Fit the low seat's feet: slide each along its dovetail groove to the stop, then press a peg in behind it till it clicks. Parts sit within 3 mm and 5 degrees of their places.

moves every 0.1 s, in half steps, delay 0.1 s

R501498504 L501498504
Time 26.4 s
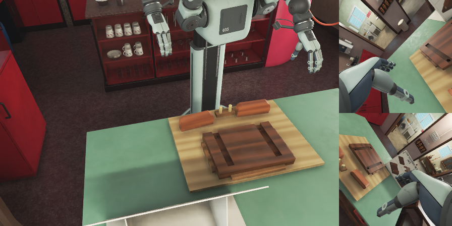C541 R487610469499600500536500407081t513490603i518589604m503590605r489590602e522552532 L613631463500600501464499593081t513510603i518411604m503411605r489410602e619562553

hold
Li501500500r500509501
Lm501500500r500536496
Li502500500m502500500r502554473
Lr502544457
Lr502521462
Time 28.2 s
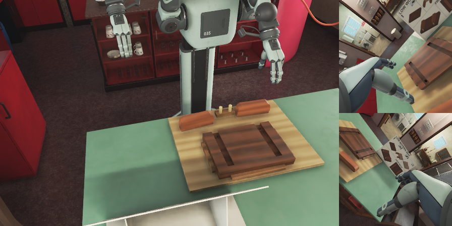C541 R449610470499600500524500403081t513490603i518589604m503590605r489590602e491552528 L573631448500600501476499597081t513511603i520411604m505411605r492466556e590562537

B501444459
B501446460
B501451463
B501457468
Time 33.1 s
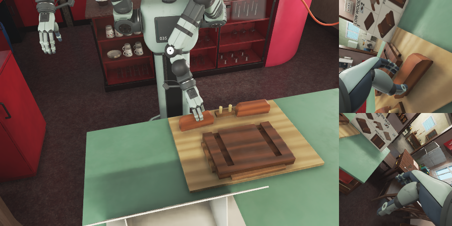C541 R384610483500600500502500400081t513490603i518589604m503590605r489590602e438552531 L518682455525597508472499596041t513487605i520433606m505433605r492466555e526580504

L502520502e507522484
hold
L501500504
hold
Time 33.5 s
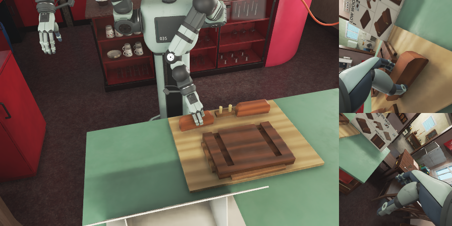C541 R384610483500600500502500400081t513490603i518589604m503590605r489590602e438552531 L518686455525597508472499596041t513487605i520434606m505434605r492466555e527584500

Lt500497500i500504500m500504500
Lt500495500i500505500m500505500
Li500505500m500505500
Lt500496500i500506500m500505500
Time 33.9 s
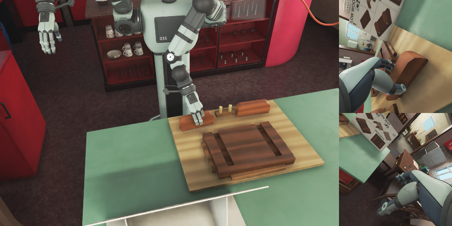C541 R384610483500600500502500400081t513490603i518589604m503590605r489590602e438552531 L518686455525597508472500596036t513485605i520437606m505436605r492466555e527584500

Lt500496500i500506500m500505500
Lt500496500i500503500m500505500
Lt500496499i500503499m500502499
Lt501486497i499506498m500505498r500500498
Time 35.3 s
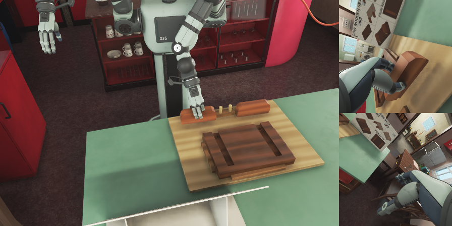C541 R384610484500600500502500400081t513490603i518589604m503590605r489590602e438552531 L519680456526597502494499600026t513481604i520442606m505442605r492466550e534577504

L509498506500534502500r500499498
L511496506500534500500
L512496508500534500500
L512498508500534500500
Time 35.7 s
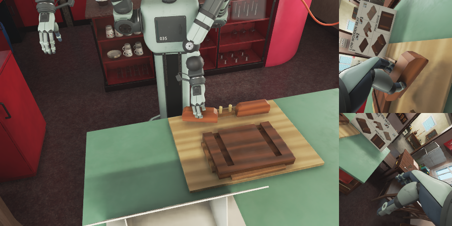C541 R384610483500600500502500400081t513490603i518589604m503590605r489590602e438552531 L521679456525597495521499598026t513481605i520442606m505442605r492465548e543574505

L509498506500534500500m500510497r500499499
L511498506500536500500
L512498508500536500500
L512498508500534500500
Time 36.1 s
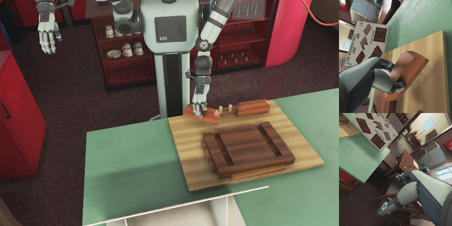C541 R384610483500600500502500400081t513490603i518589604m503590605r489590602e438552531 L523679457523597489546499589026t513481604i520442606m505442605r492464547e554573506

L511498506500534500500
L511498506500536502500e562516507
L512498508500536502500e560518508
L512498508498536500500e548516510
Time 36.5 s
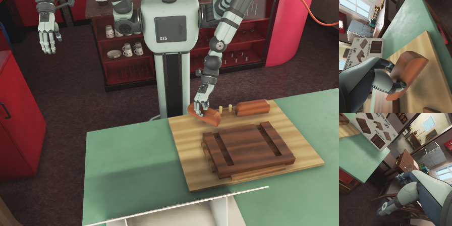C541 R384610483500600500502500400081t513490603i518589604m503590605r489590602e438552531 L525679458518597483568500574026t513481604i520442606m505442605r492464547e567574508

L509498506498536500500e540514509
L511498506500534500500e534514508
L511498506500534498500e530512507
L511498506500534500500
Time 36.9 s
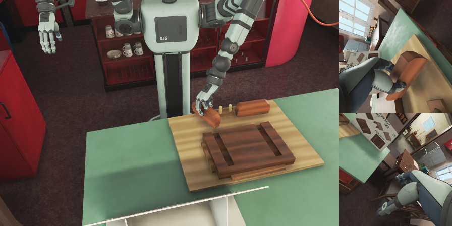C541 R384610483500600500502500400081t513490603i518589604m503590605r489590602e438552531 L528680459513597479585500553026t513481604i520442606m505442605r492464547e577577510

L509498506500534500500
L511500506500536500500
L509502505500532500500
L508506501500524500500
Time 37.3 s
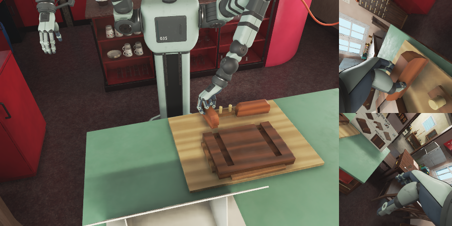C541 R384610483500600500502500400081t513490603i518589604m503590605r489590602e438552531 L530680460507597476596500529026t513481604i520442606m505442605r492464547e582579511

L506506497500514500500
L503502495500506500500
L503498495
L502498498
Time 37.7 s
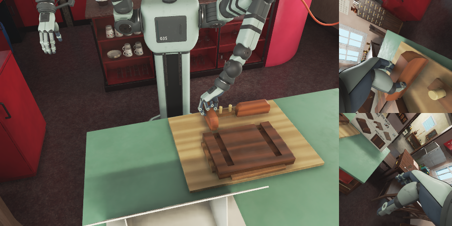C541 R384610483499600500502500400081t513490603i518589604m503590605r489590602e438552531 L531681459504597475598500519026t513481604i520442606m505442605r492464547e583581510

hold
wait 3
L498496502
hold
hold
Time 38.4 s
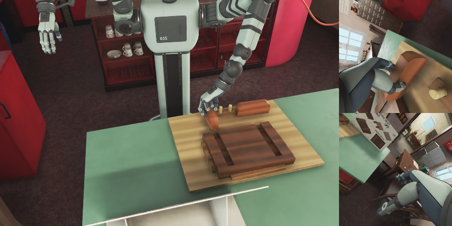C541 R384610483499600500502500400081t513490603i518589604m503590605r489590602e438552531 L531681458505597475598500520026t513481604i520442606m505442605r492464547e582582510

hold
L498498498
L497498492
L498498486
L501498484
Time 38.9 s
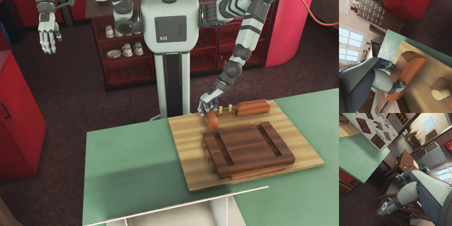C541 R384610483499600500502500400081t513490603i518589604m503590605r489590602e438552531 L530681457505597476598500520026t513481604i520442606m505442605r492464547e582582509

L503498483
L505498481
L507498470
L511496457
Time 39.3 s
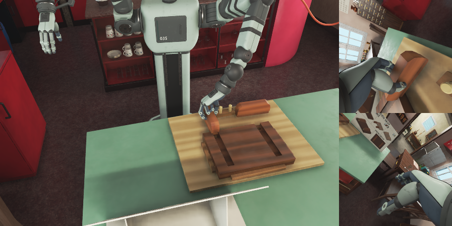C541 R384610483499600500502500400081t513490603i518589604m503590605r489590602e438552531 L531681452505597476598500520026t513481604i520442606m505442605r492464547e581583508

L514496441
L516498428500500500500
L517498422
L516498420
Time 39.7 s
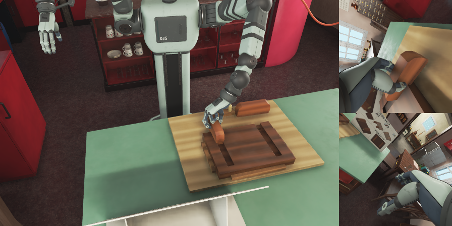C541 R384610483499600500502500400081t513490603i518589604m503590605r489590602e438552531 L534681438504597476598500520026t513481604i520442606m505442605r492464547e578588503

L516496420
L517496424
L515496436
L510496452
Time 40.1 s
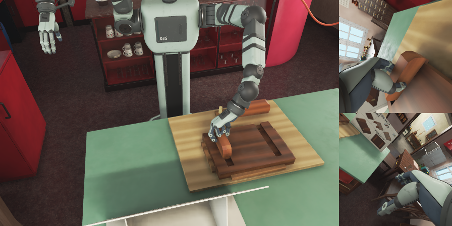C541 R384610483499600500502500400081t513490603i518589604m503590605r489590602e438552531 L537681420504597476598500520026t513481605i520442606m505442605r492464547e573599496

L508496466
L504496477
L503496483
L502496487
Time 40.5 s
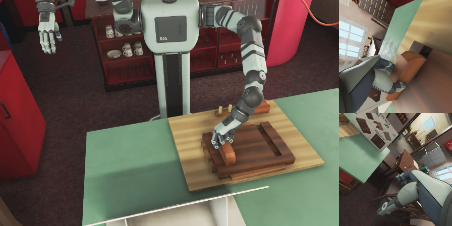C541 R384610483499600500502500400081t513490603i518589604m503590605r489590602e438552531 L539681413504597476598500520026t513481605i520442606m505442605r492464547e569607493

hold
L502496498
hold
hold
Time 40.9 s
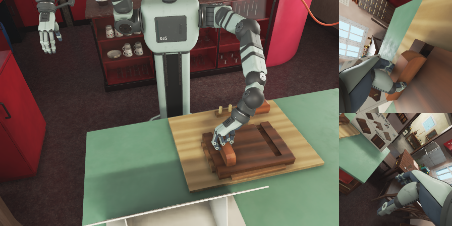C541 R384610484499600500502500400081t513490603i518589604m503590605r489590602e438552531 L539681412504597476598500520026t514481605i521442606m505442605r492464547e568609492

L500498502
hold
L500498502500500500500
hold
Lt500486497i498508498m500506498
L500498500t500498500i500501500m500501500
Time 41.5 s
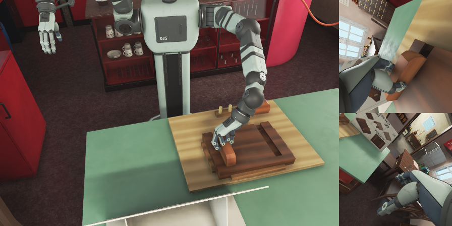C541 R384610483499600500502500400081t513490603i518589604m503590605r489590602e438552531 L539681412504597477598500520026t514481605i521442606m505442605r492464547e568609492

Lt500501500i500499500m500499500
hold
Lt499500500i500499500m500499500
Li500499500m500498500
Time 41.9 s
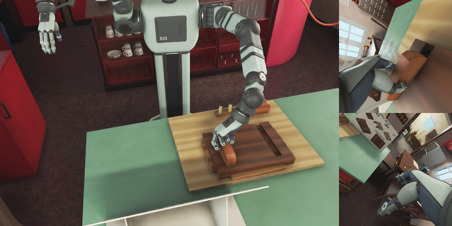C541 R384610483500600500502500400081t513490603i518589604m503590605r489590602e438552531 L539681411504597476598500520030t515484605i521441606m505441605r492464547e568609492

Lt499503500i500496500m500496500
Lt499505499i500493500m500494500r500501504
hold
Lt499501500r500500505
Lt499499500i499499500r500501505
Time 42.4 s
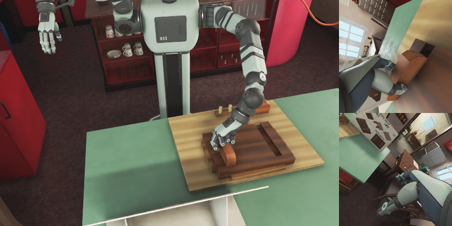C541 R384610483500600500502500400081t513490603i518589604m503590605r489590602e438552531 L539681411504597476598500520040t514488604i521435606m505435605r492465549e568609492

hold
L501494504t500501500i500498500m500497500r500501503
L501482504t500503500i500497500m500496500
L501466506
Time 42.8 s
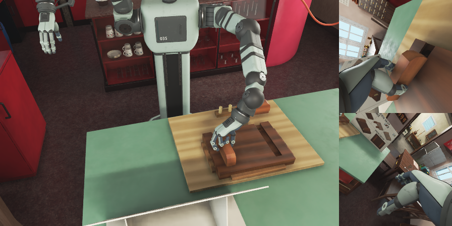C541 R384610483499600500502500400081t513490603i518589604m503590605r489590602e438552531 L539681412504597476598500520041t513488604i520434606m505434605r492466554e568609492

L500448514500496498500
L506442523498490498500
L517458538497480496500t500501500
L526480546497472496500
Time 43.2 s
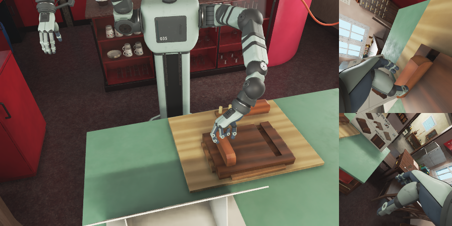C541 R384610483500600500502500400081t513490603i518589604m503590605r489590602e438552531 L540671414506597476597500523047t513490604i520431606m505431605r492466555e570599495

L531494549497468494500
L531502549497466494500
L531504549497464494500
L531502549497464494500
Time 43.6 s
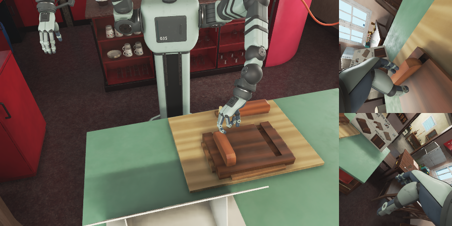C541 R384610484499600500502500400081t513490603i518589604m503590605r489590602e438552531 L546669424516596476589497545047t513491604i520431606m505431605r492466555e576585504

L531502549497466494500
L531502547497466494500e513476526
L531502547497466494500e510480525
L531502547497466494500e504480522
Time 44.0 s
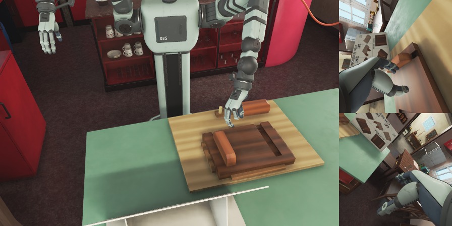C541 R384610483500600500502500400081t513490603i518589604m503590605r489590602e438552531 L553670434526594479573495568047t513491604i520431606m505431605r492466555e579577511

L531504547497464492500e497480517
L529502548497466492500
L531502547497466494500
L531504547495464495500
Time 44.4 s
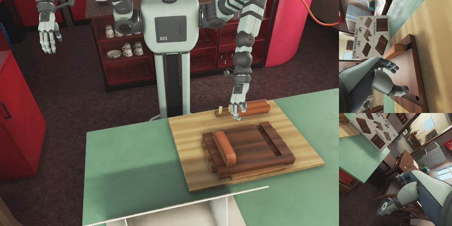C541 R384610483499600500502500400081t513490603i518589604m503590605r489590602e438552531 L560671445535592484553494585047t513491604i520431606m505431605r492466555e580572516

L530504545495466493500
L530502545497466494500
L531502547497464494500
L531502547497466494500
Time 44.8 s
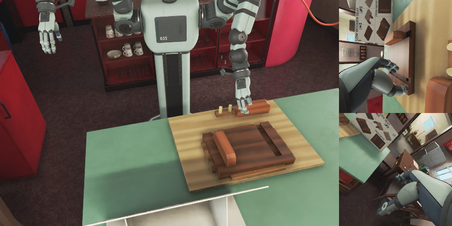C541 R384610483499600500502500400081t513490603i518589604m503590605r489590602e438552531 L568671455542590492528495596047t513491604i520431606m505431605r492466555e576569518

L530502545497466494500
L533506547497464494500
L533510547497464494500
L527514540497470494500
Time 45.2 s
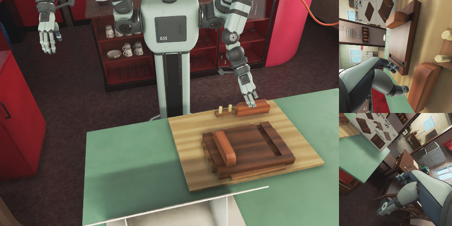C541 R384610483499600500502500400081t513490603i518589604m503590605r489590602e438552531 L575672465547588502502497600047t513491604i520431606m505431605r492466555e569567516

L517518525497480496500
L509516515500490498500
L503508508
hold
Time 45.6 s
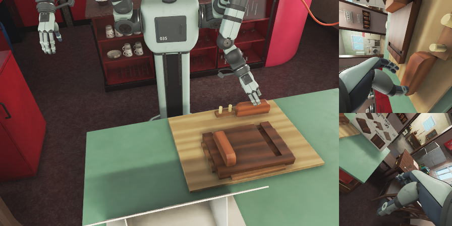C541 R384610483500600500502500400081t513490603i518589604m503590605r489590602e438552531 L579676471549587508486499599047t513491604i520431606m505431605r492466555e564569512

L500500502
hold
L500502502t500497500i500502500m500503500
L500512502t500494500
L500524502t500499500i500500499m500501500
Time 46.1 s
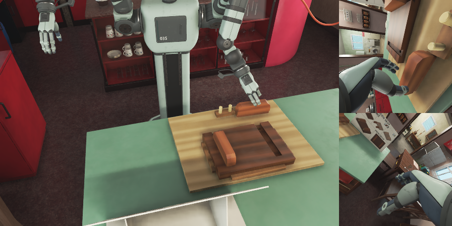C541 R384610483500600500502500400081t513490603i518589604m503590605r489590602e438552531 L579676472549587508485499599047t513491604i520431606m505431605r492466555e563569511

L502536502t500497500i500502500m500502500
L502540502498500500500t500501500i500501500m500501500
L502532502
L500520502
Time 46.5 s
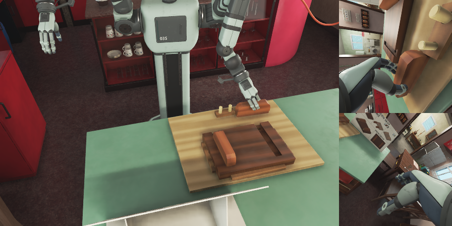C541 R384610483500600500502500400081t513490603i518589604m503590605r489590602e438552531 L579684472549587508485499599041t513487605i520433606m505434605r492466555e562575506

L500508502m500499500
L500502502
hold
Lt500497500i500503500m500504500
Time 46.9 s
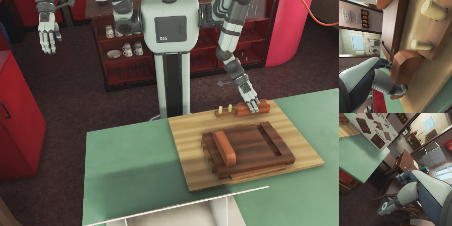C541 R384610483500600500502500400081t513490603i518589604m503590605r489590602e438552531 L579687472549587508485499599042t513488605i520433606m505433605r492466555e562578503

Lt500495500i500505500m500505500
Li500505500m500505500
Lt500495500i500506500m500506500
Lt500496500i500506500m500505500
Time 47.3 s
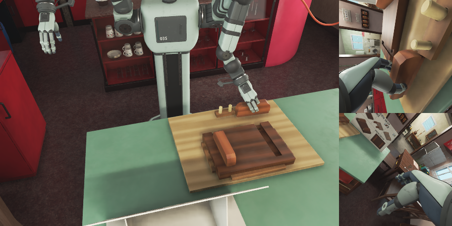C541 R384610483500600500502500400081t513490603i518589604m503590605r489590602e438552531 L579687472549587508485499599033t513484605i520438606m505438605r492466555e562578503

Lt500496500i500506500m500506500
Lt500497499i500502499m500502499
Lt501488497i499505498m500505497r500500499
Lt502479494i499509497m500508496r500500497
Lt502477493i499511497m499510496
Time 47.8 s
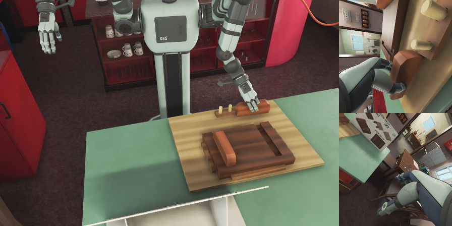C541 R384610483499600500502500400081t513490603i518589604m503590605r489590602e438552531 L579687472549587508485499599028t513482604i520442605m505442605r492466554e562578503

L500494502i499512497m499511496
L500482502r500500498
L500466502500504500500r500500498
L498446502500510500500r500500498
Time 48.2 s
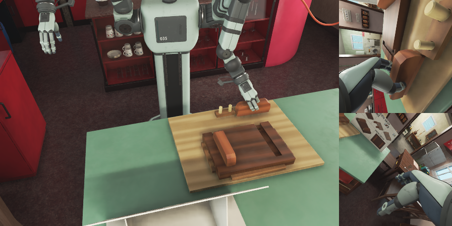C541 R384610483499600500502500400081t513490603i518589604m503590605r489590602e438552531 L579684471549587508486499599026t513481604i520442605m505442605r492466551e562577504

L497440505500516500500e534454553
L495452505500526500500r500500498
L496468501500534500500
L498484500500534500500
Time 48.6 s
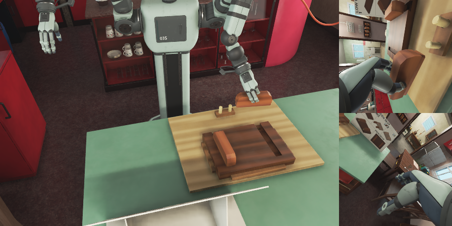C541 R384610484500600500502500400081t513490603i518589604m503590605r489590602e438552531 L579674472550587500502499600026t513481604i520442605m505442605r492466549e569567515

L496492503500534500500t501478494r500499499
L494494503500536500500
L496496503500536500500
L496498503500536500500m500510497r500499499
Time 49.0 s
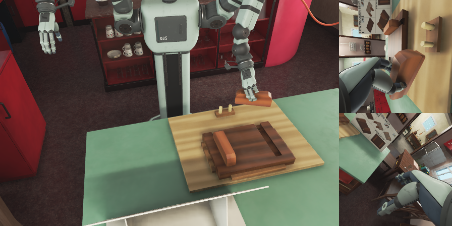C541 R384610483500600500502500400081t513490603i518589604m503590605r489590602e438552531 L578672471547587487528499596026t513481604i520442605m505442605r492465548e585568526

L496498503500536500500
L496498503500536500500
L496498501500536500500e553540548
L494498501500536498500
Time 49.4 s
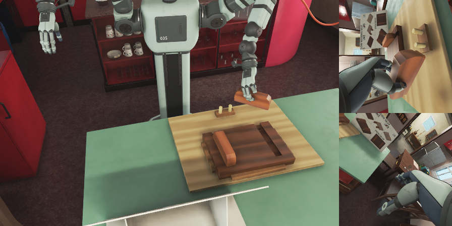C541 R385610483499600500502500400081t513490603i518589604m503590605r489590602e438552531 L577672471542587475553500585026t513481604i520442605m506442605r492464547e600575538

L496498503498536498500
L496498503498536500500
L494498501500536500500e507506515
L496496501500536500500e492490499
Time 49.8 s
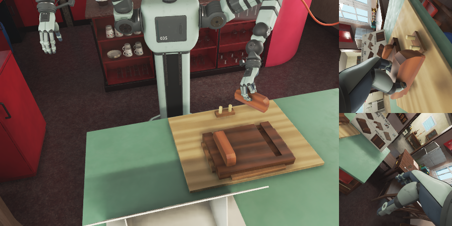C541 R385610483499600500502500400081t513490603i518589604m503590605r489590602e438552530 L576672470533587463574500568026t513481604i520442605m506442605r492464547e609582547

L496496501500534500500e489486494
L496498501500534500500e488486488
L496500503500534500500e487488482
L498500502500536500500e488492478
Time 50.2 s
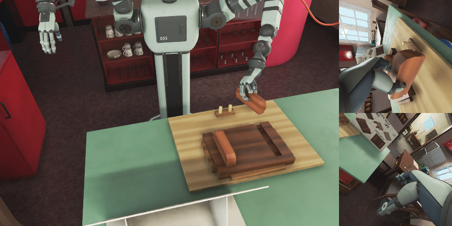C541 R385610483499600500502500400081t513490603i518589604m503590605r489590602e438552531 L574672470522587456589500545026t513481604i520442605m506442605r492464547e606579546

L498510500500534500500
L498528498500528500500
L498538498500520500500
L500534498500512500500
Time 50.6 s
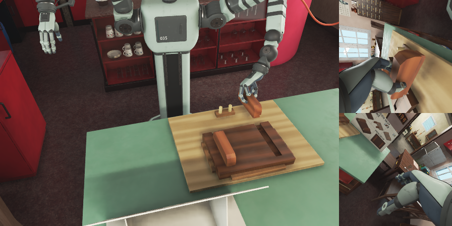C541 R385610483499600500502500400081t513490603i518589604m503590605r489590602e438552530 L574677469511587452597501523026t513481604i520442605m506442605r492464547e606580541

L500522498
L499508496
L499500496
hold
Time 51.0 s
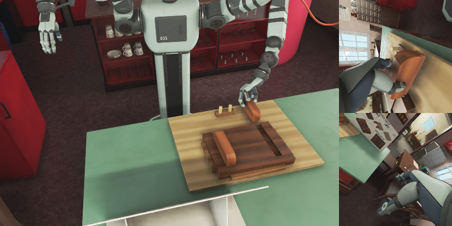C541 R385610483499600500502500400081t513490603i518589604m503590605r489590602e438552531 L574681468509587452598501520026t513481604i520442605m506442605r492464547e607585537

L500498500
hold
hold
L497496496498498498500
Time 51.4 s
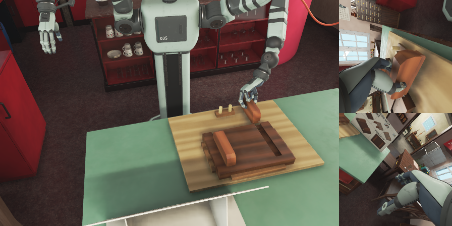C541 R385610483499600500502500400081t513490603i518589604m503590605r489590602e438552531 L574681467509587452598501520026t513481604i520442605m506442605r492464547e607585537

L497496492
L498496488
L499496484
L501498482
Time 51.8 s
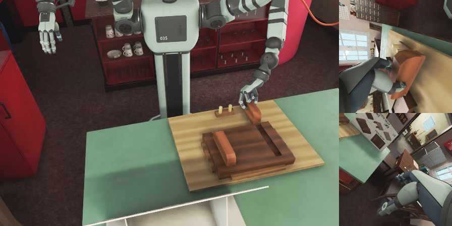C541 R385610483499600500502500400081t513490603i518589604m503590605r489590602e438552531 L574681465510587451598500521026t513481604i520442605m506442605r492464547e607585536

L502498479500498498500
L505498471
L509496458
L512496443
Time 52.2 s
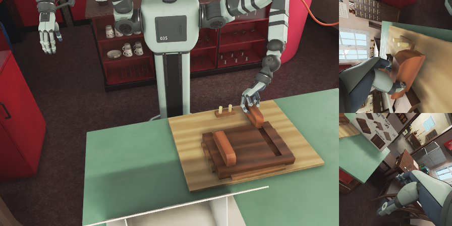C541 R385610483499600500502500400081t513490603i518589604m503590605r489590602e438552531 L575681459511587452598499522027t513481604i520442605m506442605r492464547e605586532

L516498428
L516498420
L516498420
L516496420
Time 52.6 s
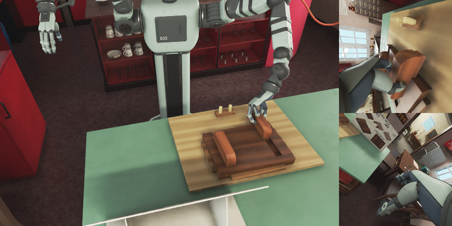C541 R385610483499600500502500400081t513490603i518589604m503590605r489590602e438552531 L579681442511587452598499522027t513481604i520442605m506442605r492464547e602591522

L517496424498500500500
L514496439
L510496452t503478493
L506496466
